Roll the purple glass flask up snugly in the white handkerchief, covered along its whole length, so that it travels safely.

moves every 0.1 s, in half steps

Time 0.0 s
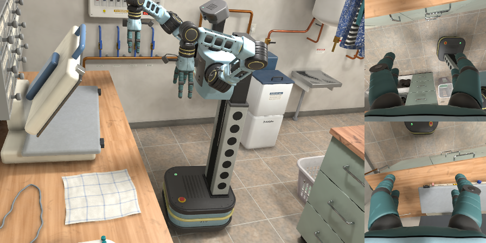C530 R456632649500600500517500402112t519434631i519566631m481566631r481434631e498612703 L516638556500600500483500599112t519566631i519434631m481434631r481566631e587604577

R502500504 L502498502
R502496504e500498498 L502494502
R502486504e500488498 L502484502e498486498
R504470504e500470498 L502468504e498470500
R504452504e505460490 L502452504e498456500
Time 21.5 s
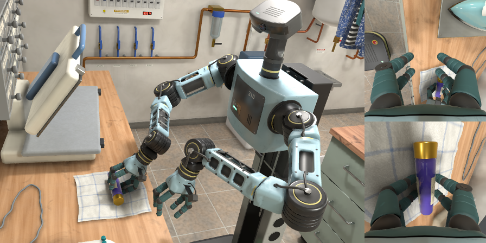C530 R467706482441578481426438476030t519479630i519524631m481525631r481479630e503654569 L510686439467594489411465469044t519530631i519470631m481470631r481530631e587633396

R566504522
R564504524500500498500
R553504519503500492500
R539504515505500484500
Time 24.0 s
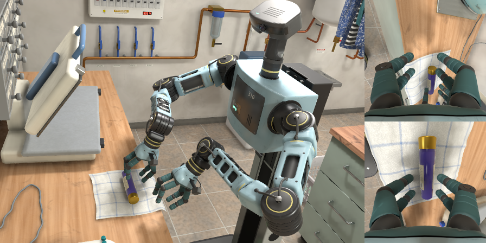C530 R481697491463592488412461471044t519470631i519530631m481531631r481470631e501651573 L508693458441578479426438475044t519530631i519470631m481470631r481530631e578644402

R532480584487500541500 L508532568488500533500
R536488590487500543500 L510536567488502533500
R540498584487500543500 L514538565488502533500
R547510571487500543500 L518540563490502533500
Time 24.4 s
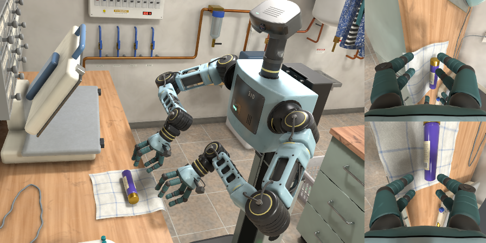C530 R486695505443580481425440475044t519470631i519530631m481531631r481470631e503651588 L509699468428565475438424480044t519530631i519470631m481470631r481530631e573653409

R554526553485500543500 L518546557490500531500
R563540538485500543500 L517550551490500531500
R568548530485500543500e535546510 L513556541490500529500
R568554524485500543500e534550496 L510558531492500529500
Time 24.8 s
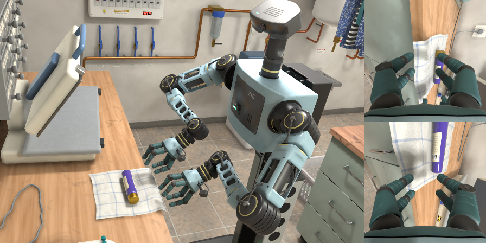C530 R495701511425562475441421480044t519470631i519530631m481531631r481470631e508656595 L511707476418550472452414484044t519530631i519470631m481470631r481530631e571662418

R553564517487500541500e531548488 L497550516493502522500
R535574510487500539500e531548482 L486540503495502516500
R504568500490500531500 L476528494497502510500
R477552491493500520500 L469520490
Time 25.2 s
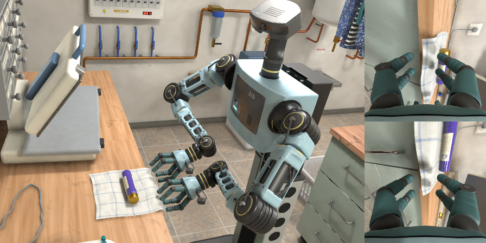C530 R499712512414543472459410486044t519470631i519530631m481531631r481470631e513664593 L509713477414542471460409487044t519530631i519470631m481470631r481530631e570666422

R461530485 L467512488e486490501
R455514485 L467504488500500502500
R467502488 L477500491
hold
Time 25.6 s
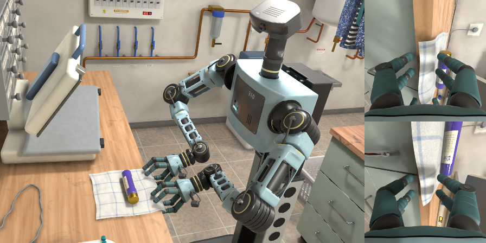C530 R493714510413541472461409487044t519470631i519530631m481531631r481470631e513664591 L504714475413541471461409487044t519530631i519470631m481470631r481530631e569665422

hold
hold
hold
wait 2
R502500498
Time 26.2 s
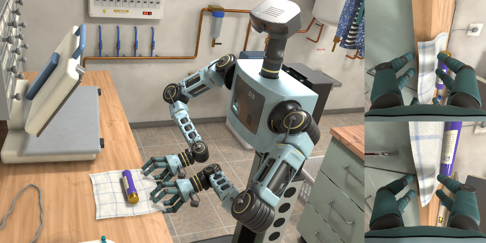C530 R492714510413541472461409487044t519470631i519530631m481531631r481470631e513664591 L503714475413541471461409487044t519530631i519470631m481470631r481530631e568665422

hold
hold
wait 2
R502498502t500505500i500495500m500494500r500505500 L504498500t500496500i500505500m500505500r500495500
R504494502 L506494502
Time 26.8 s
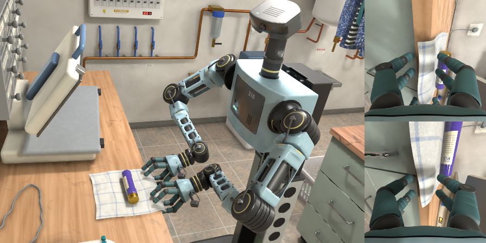C530 R492714510413541472461409487043t519471631i519530631m481530631r481471631e513664591 L503714475413541471462409487043t519530631i519471631m481471631r481530631e568665422

R504490502t500505500i500495500r500505500 L506490502t500496500i500505500m500505500
R504488502t500505500i500494500m500494500r500505500 L506488502t500496500i500506500m500506500r500495500
R504488502t500505500i500494500m500494500r500505500 L504486502t500496500i500506500m500506500r500495500
R506488502t500505500i500494500m500494500r500505500 L506488502t500496500i500506500m500506500r500495500
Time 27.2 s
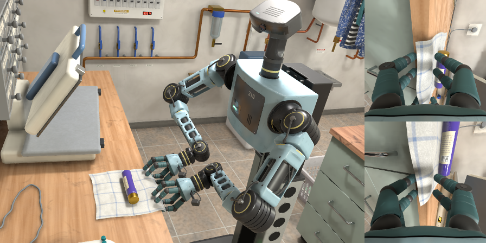C530 R493713510413541472461409487029t519478631i519523631m481523632r481477631e513664591 L504712475413541471461409487031t519524631i519477631m481477631r481524631e569664421

R506488502t500505500i500494500m500494500r500505500 L506488502t500496500i500506500m500506500r500495500
R506490502t500505500i500494500m500494500r500505500 L506490502t500496500i500506500m500506500r500495500
R506492502t500505500i500494500m500494500r500505500 L506492502t500496500i500506500m500506500r500495500
R506494502t500505500i500494500m500494500r500505500 L506494502t500496500i500506500m500506500r500495500
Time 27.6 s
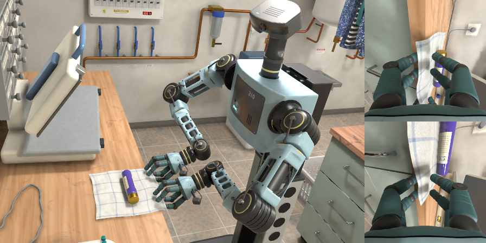C530 R493711510413541472461409487017t519484631i519516631m481516632r481482631e513664592 L505711475413541471461409487020t519520631i519484631m481484631r481518631e569664421

R506496504t500505500i500494500m500494500r500505500 L506496502t500496500i500506500m500506500r500495500
R506498504t500505500i500494500m500494500r500505500 L506498502t500496500i500506500m500506500r500495500
R506498502t500505500i500494500m500494500r500505500 Lt500496500i500506500m500506500r500495500
Rt500505500i500494500m500494500r500505500 L504498502t500496500i500506500m500506500r500495500
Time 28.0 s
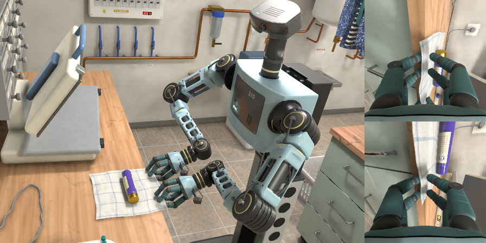C530 R494711510413541472461409487004t518490631i519510631m481509632r481488631e513664592 L505711476413541471462409487008t519515631i519491631m481491631r481513631e569664421

Rt500505500i500494500m500494500r500505500 Lt500496500i500506500m500506500r500495500
R502494500t500505500i500494500m500494500r500505500 L502494502500500498500t500496500i500506499m500506499r500495500
R498480500502498496500t500506499i500493499m500493499r500505500e488486503 L498480500502500494500t500496501i500506500m500506500r500495500
R492462499503500490500i500494499m500494499r500507500e482476507 L492462497503500488500t500496500m500506499r500494499
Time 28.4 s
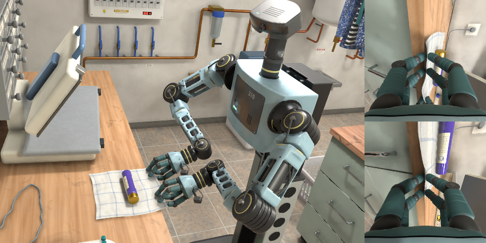C530 R494710510414542471461409487000t519492633i519508633m481506633r481490632e512663592 L506710476414542471461409487000t519511631i519495632m481494632r481510632e569664421

R478442493507500482500t500503498i500496498r500508499e475462510 L478442493507500482500t500495500r500493499
R463428488509500477500t500507497i500490496m500490496r500508496e471456510 L463428488509500477500t500493499m500505498r500496498
R445426482508500473500t500512495i500483492m500482491r500515492e466448506 L445428482508500473500r500496498
R430434477510500471500t500517492i500476487m500475486r500522487 L430434477510500471500t500494497i500510495m500511495r500490496
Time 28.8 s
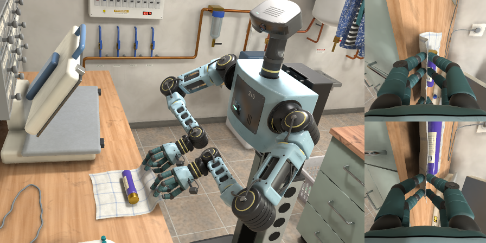C530 R489701509419552473450415483000t519492632i519507633m481506633r481491633e508657594 L501700474419552473450415484000t519510633i519495633m481494633r481510633e566658417

R416448471510500469500t500518491i500475486m500475485r500523487 L416448471510500469500t500489494i500518491m500518491r500482492
R410464468510500467500 L410464470512500469500t500485492i500524486m500524487r500475488
R412484470508500469500 L414484470512500471500t500484492i500524486m500525486r500475487
R420500471506500474500m500476486 L420502473510500475500
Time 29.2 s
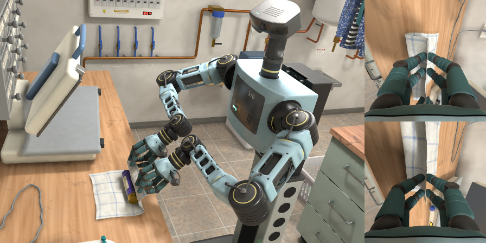C530 R475695504429567477436426479000t519492633i519507633m481505633r481491632e503650592 L487694469430567476436426479000t519509632i519496632m481494633r481510632e562651416

R434514476505498482500e486484477 L434514476507500482500
R447520481503498488500e489488479 L447520481505500488500
R457524487501500492500 L457522485
R465522488502500496500 L465522488502500496500
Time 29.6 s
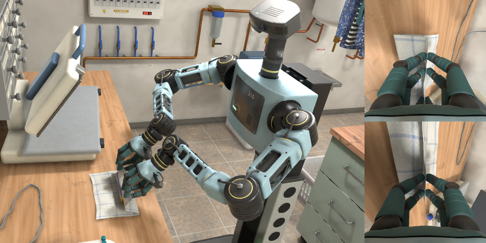C530 R465697501436574479430433477000t519492633i519507633m481505633r481491632e501648588 L477697466436574478430433476000t519509632i519496632m481494633r481510632e558650418

R476516494 L477516491
hold
L498504498
hold
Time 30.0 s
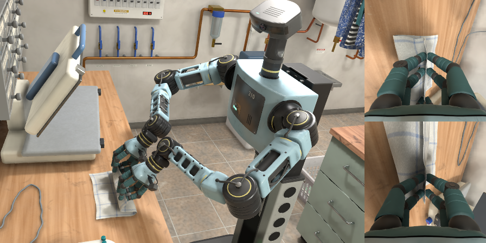C530 R462699500436574479429433477000t519492632i519507633m481505633r481491632e501648587 L474699465437574478430433476000t519509632i519496632m481494633r481510632e557650419

hold
hold
hold
R500504500499500508500 L496496498502500496500
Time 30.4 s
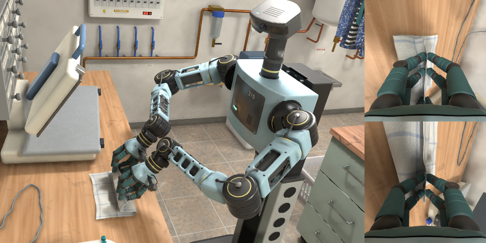C530 R462699500437574479429433477000t519492632i519507633m481505633r481491632e501648587 L473699465437574478430433476000t519509632i519496632m481494633r481510632e557650419

R498502498495500514500t500512494i500482490m500483490r500517491 L488488495503500490500t500489495i500516491m500518490r500482491
R498502498495500514500t500500497i500497496m500498496r500503496 L484478493507500480500t500499498i500500496m500502496r500496496
Rt500491499i500509498m500511498r500493499 L484472493510500467500t500507499i500488498m500490498r500507498
Rt500489499i500511499m500513498r500490499 L488470497513500459500t500509499i500486499m500487498r500509499
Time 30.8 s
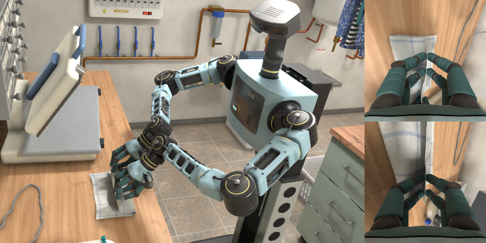C530 R461699499432570477434428478001t519491630i519508631m481507631r481491631e502649587 L471697464444580481424441474001t519510631i519493631m481493631r481510631e555647419

Rt500488500i500512499m500513499r500490500 L492474499515500455500t500509500i500486500m500487499r500510500
Rt500489501i500506500m500507500 L496478500517500453500t500504500i500493500m500493500r500505500
Rt500489502m500502500r500495500 L498484500517500455500m500498500r500502500
Rt500489503r500496501 L500490502512500467500
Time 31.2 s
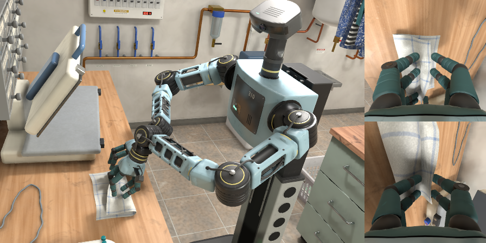C530 R461698499431569477434428479016t518486629i519519631m481519631r481483630e502649587 L470694464466593488412464470021t519519631i519481631m481481631r481518631e549643423

Rt500497502i500495499m500494499r500504499
R502506502t500505499i500485495m500485495r500515495
Rt500511496i500477490m500477490r500523490
Rt500509497i500482492m500482492r500518492
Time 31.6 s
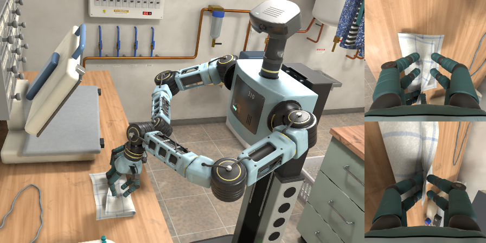C530 R461699499432569477434428479000t518491628i519507627m481508628r481492627e502649587 L470693464474596491409472469021t519519631i519481631m481482631r481518631e548642425

Rt500504500i500494498m500492497r500508498 L504498500500500500500
Rt500500501i500499500m500496499r500504499 L504498500
Rt500500501i500499501m500497500r500503500
Rt500499501i500500501m500498500r500501500
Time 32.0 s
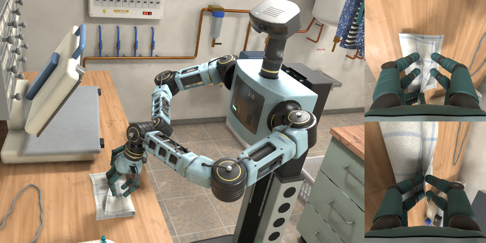C530 R461699499432569477434428478000t518491628i519507628m481509628r481492628e502649588 L470693464474596491409472469021t519519631i519481631m481482631r481518631e548642425

Rt500499501i500502501m500500501r500500501
Rt500498501i500503501m500501501r500499501
R502498500500500502500t500498501
R500496500498500506500t500495502i500505502m500505501r500495502
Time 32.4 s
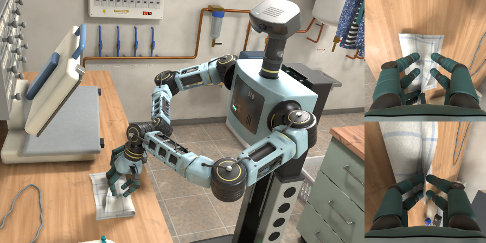C530 R461699499431569477435428479003t518490629i519510629m481509630r481491629e502649588 L470693464474596491409472469021t519519631i519481631m481482631r481518631e548642425

R500494500499500508500t500490502i500510502m500510501r500490502
Rt500488502i500512502m500512502r500487502
R500498500t500489501m500509501
R500500500500500502500t500489501
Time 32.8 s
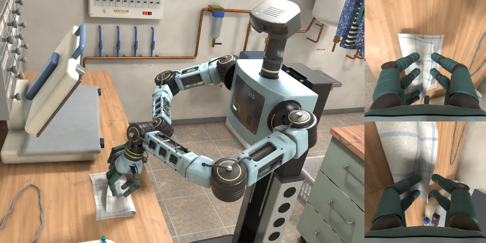C530 R461698499429566476437425479020t518484630i519520631m481520631r481480631e502650588 L471693464474596491409472469021t519519631i519481631m481482631r481518631e548642425

Rt500489502
Rt500488502r500497500
hold
Rt501488503
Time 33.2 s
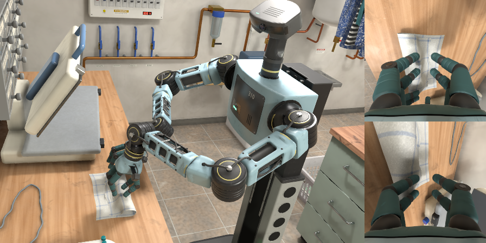C530 R461697499429566476437425480024t518482629i519522631m481522631r481478631e502649588 L470693464474596491409472469021t519519631i519481631m481482631r481518631e548642425

Rt501487503
hold
Rt500487503 L508504501503500492500t500513500i500487500m500487500r500513500
R502508500t500486503 L518510505509500477500t500523500i500477500m500477500r500523500
L529522508512500465500i500479500r500521500
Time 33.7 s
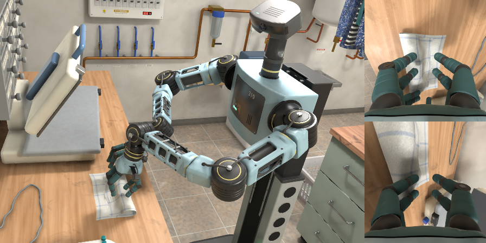C530 R461697499429566476437425480025t519481630i519522631m481522631r481478631e502649588 L472694464478597492408476469041t519529631i519472631m481473631r481527631e547642426

Rt500485503 L531536510515500457500t500512500
R502508502 L525550508515500457500m500494500
Rt501485503r500498500 L516562507513500461500
Rt501484503 L510562503510500471500
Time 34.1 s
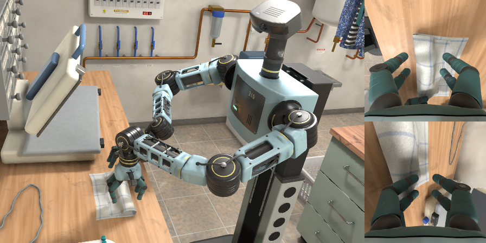C530 R461697499429566476437425480026t518480631i519522631m481522631r481478631e502649588 L476701466501600500405501468066t519541631i519459631m481459631r481540631e544644432

R502510500 L506554502
R498512498 L504538500
R494514496t500484503 L502522500500500498500
R486514493
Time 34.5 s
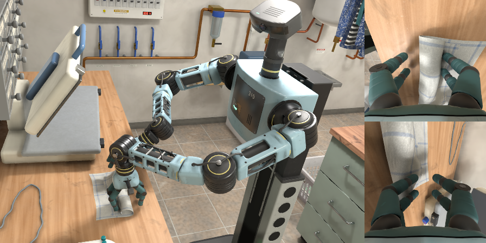C530 R460697499429566476437425480026t519479631i519522631m481522631r481478631e502649588 L477708466508600502406508468066t519541631i519459631m481459631r481541631e543646436

R477514491t500483503
R471516490r500499501
R471516490
R471518492t501483502 L494498496500500502500
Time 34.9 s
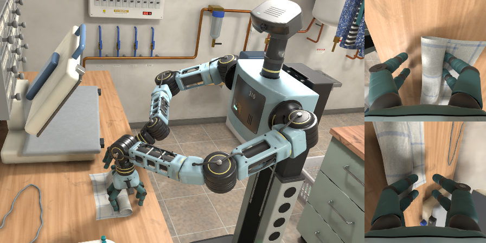C530 R457697498429566476437425480027t518479631i519522631m481522631r481478631e501649586 L477708466507600502406508468066t519541631i519459631m481459631r481541631e543646436

R469518490 L482480493497500512500
R467518490t500482502 L471466488493500522500
R467518488r500501500 L467454488488500533500
R465518490e497498478 L471454488487500541500
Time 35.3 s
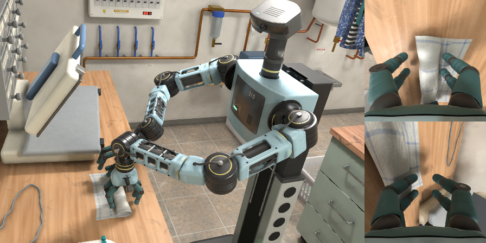C530 R451698496430567476436426480028t519478632i519522631m481522631r481477632e501649584 L473704465498600499405497468066t519541631i519459631m481459631r481541631e544644434

R465520490t500483501e497498478 L473458492485500545500
R467518490r500500499 L477460491485500547500
R473518492t500485501 L477460491483500547500
R480518493t500487501 L477460491483500547500e520490465
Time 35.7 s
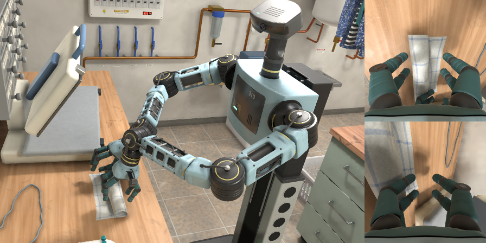C530 R446698494430567476436426480033t519473632i519522631m481522631r481478631e500648581 L468697463473596490409471469066t519541631i519459631m481459631r481541631e547643427

R484518497t500490500 L475460492485502547500
R490518499t500502498i500495498m500495498r500505499 L478466493485502547500
R492518499t500510496i500488496m500488496r500511497 L480474495485502547500
R492516499t500514495i500482493m500482493r500517494 L482486495483500547500
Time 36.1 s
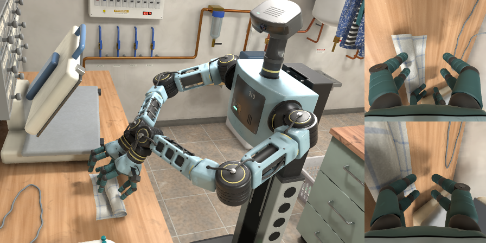C530 R444699493430568476435426480023t519479630i519518630m481518630r481482630e500648580 L464691462449584482420446473066t519541631i519459631m481459631r481541631e551643422

R492512499t500511497i500483494m500483494r500517494 L484494495483500547500
R492510499t500494503i500510503m500510503r500491503 L486502495485500547500
R490510499t500488505i500515505r500486505 L486504495485500547500
R490510499t500486505 L488510495485500547500
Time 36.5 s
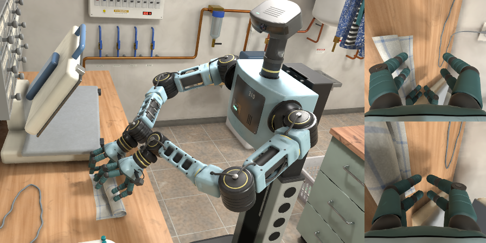C530 R443699493430567476436426479015t519484630i519514629m481515629r481485629e500648579 L461690460429566475438425479066t519541631i519459631m481459631r481541631e554646420

R490512499t500488503 L494512498485500545500
R492512499 L502518502487500539500
R492512499t500492500 L508520505488502533500
R490514499 L506520506491502523500
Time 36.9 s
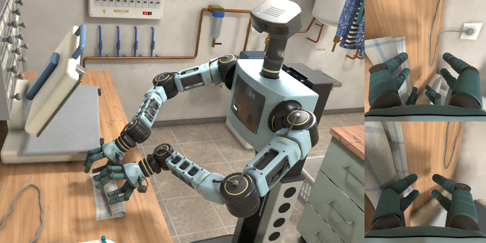C530 R441699492430568476435426480028t519477632i519521631m481522631r481478631e500648578 L460692460416546471456411485066t519541631i519459631m481459631r481541631e556651420

R484514497 L498514500
R482506497 L484510495m500496500
R484490497501500508500 L469510490m500493500
R494474500497500516500t499497500 L459510487m500491500
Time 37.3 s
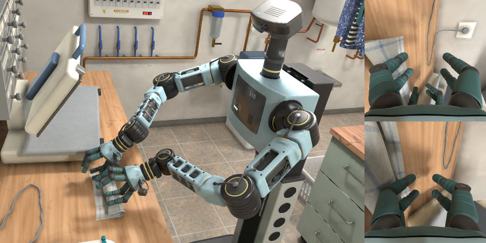C530 R439699492430568476436426479032t519474632i519521631m481522631r481478631e500648576 L459693460413541471461409487066t519541631i519459631m481466631r481541631e556652421

R510458505494500524500t499499500 L453510483m500488500
R527460510490500531500t500503499e504502532 L451510481m500486500
R537478514490500533500t500505499 L449510481m500484500
R533504510492500529500 L449510481m500483499
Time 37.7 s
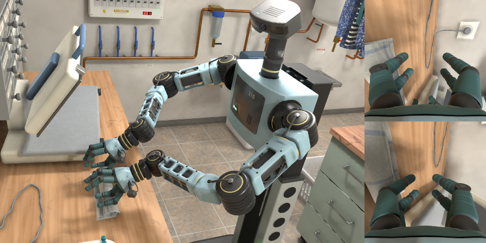C530 R441693493421556474447417482031t518475631i519522631m481522631r481478631e500648581 L451693457414542471461409487066t519541631i519459631m481465631r481541631e554651424

R518528505t500503500 L451512481m500483499
R500536500 L457514483m500485498
R488528495 L465514484m500486498
R477516491 L475506488
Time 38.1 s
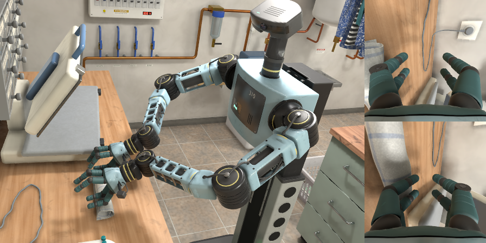C530 R443696493417549473454413485023t518482630i519522631m481522631r481478631e502651581 L444693455414543472460410486066t519541631i519459631m481457632r481541631e550650427

R471510488 L483494489
R461508487t501492502 L491480493
R455506485t501491502 L502466498m500496498
R455506485t501489503 L512460503m500500499
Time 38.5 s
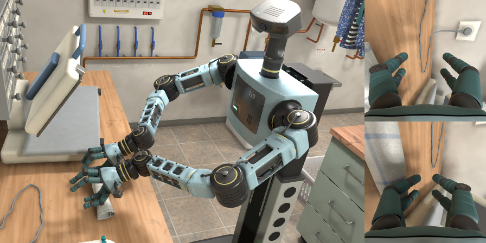C530 R437697491418550473453413485021t519484630i519522631m481522631r481478631e501651578 L442691454414542471460409487066t519541631i519459631m481449630r481541631e550649427

R463506486t500488503 L518462505m500508501
R473504492t500488502e495494478 L525466508m500509501
R484498495500500502500t500489501 L529468508m500508501
R492486499t500490501 L529470510m500505501
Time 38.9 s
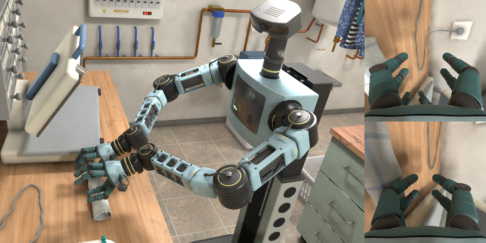C530 R433696490418550472452413485028t519478631i519522631m481522631r481478631e500649575 L445685455413541471461409487066t519541631i519459631m481456630r481541631e551647424

R500466502 L525472508e505486486
R506458504 L518478507
Rt500502500
R506480502t500506499
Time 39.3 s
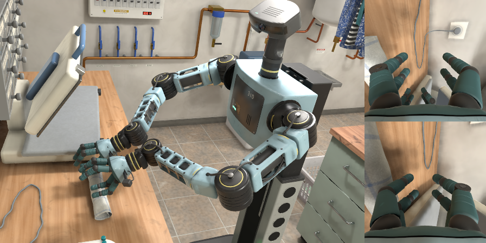C530 R432691490418550472453413485035t519471632i519522631m481522631r481478631e500647577 L448682456414541471461409487066t519541631i519459631m481459631r481541631e552646422

Rt500507499
hold
hold
hold
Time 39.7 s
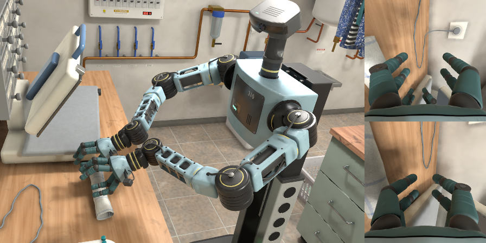C530 R432690490417549473453413485028t519477631i519522631m481522631r481478631e499647577 L448681456414541471461409487066t519541631i519459631m481459631r481541631e552645422

R527490510502500494500t500491500i500510500m500510500r500490500 L526496498503500492500
R553480519505500486500t500490500i500512500m500511500r500489500 L550494497507500482500
R582470527509500477500i500510500 L580492493510500469500
R600462531510500471500e493472539 L598492492514500463500
